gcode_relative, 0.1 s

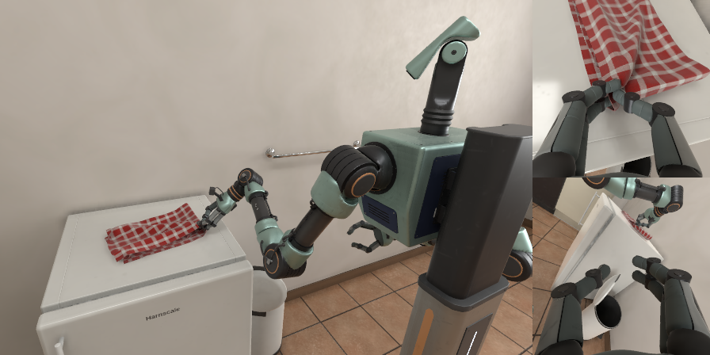R 277 -33 845, 32 94 -12, 70 -15 70, 30, tips 0 -24 145, 12 23 147, -12 23 146. L 521 470 893, 23 69 -68, 97 -18 14, 0, tips 0 -3 138, 12 -9 145, -12 -12 146. Camera -395 687 1419, 83 -43 -35, -44 -90 4

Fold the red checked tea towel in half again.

T1 G91 G1 X0.0 Y0.0 Z0.0 A0.0 B0.0 C0.0 S30.4
T2 G91 G1 X0.8 Y-2.1 Z-0.7
